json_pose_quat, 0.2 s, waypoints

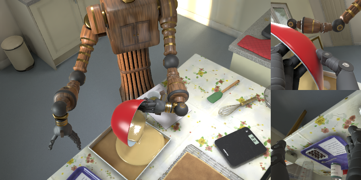R 703 -536 123, 31 -20 -93, 7 98 -18, 126, tips 0 -75 145, 23 74 147, 0 74 147, -23 74 147. L 606 -105 206, -35 -92 20, -88 25 -40, 1, tips 0 8 142, 23 -36 147, 0 -11 144, -23 2 142. Camera 1486 -218 1301, -66 8 -75, 23 97 -10
{"right": {"position": [0.703, -0.536, 0.123], "rotation": [0.158, 0.020, 0.983, -0.096], "gripper": 0.126, "thumb": [0.000, -0.075, 0.145], "index": [0.023, 0.074, 0.147], "middle": [0.000, 0.074, 0.147], "ring": [-0.023, 0.074, 0.147]}, "left": {"position": [0.606, -0.105, 0.206], "rotation": [0.532, 0.242, -0.586, 0.561], "gripper": 0.001, "thumb": [0.000, 0.008, 0.142], "index": [0.023, -0.036, 0.147], "middle": [0.000, -0.011, 0.144], "ring": [-0.023, 0.002, 0.142]}}

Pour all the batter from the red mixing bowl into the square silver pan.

{"right": {"position": [0.702, -0.536, 0.124]}, "left": {"position": [0.606, -0.106, 0.210], "rotation": [0.543, 0.248, -0.568, 0.566], "gripper": 0.000, "thumb": [0.000, -0.011, 0.131], "index": [0.023, -0.020, 0.144], "middle": [0.000, -0.004, 0.141], "ring": [-0.023, 0.008, 0.140]}}
